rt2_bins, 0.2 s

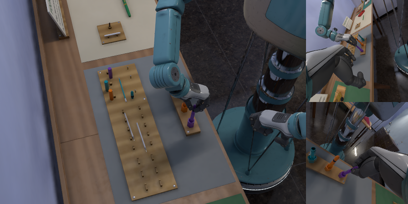R 415 -143 125, 0 -1 -100, -73 69 -1, 1, tips 15 39 124, 21 58 125, 4 53 125. L 421 99 206, 0 0 -100, 0 100 0, 29, tips 16 -17 107, 16 -77 108, 6 -44 75. Base. Camera 1018 160 1097, -45 -35 -82, -62 79 0

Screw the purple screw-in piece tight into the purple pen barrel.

0 129 128 128 129 128 39 255 127 128 128 128 128 128 129 127 127 128 128 128 128 128 128 178 128 128 128 128 128 128 128 128 128 128 128 128
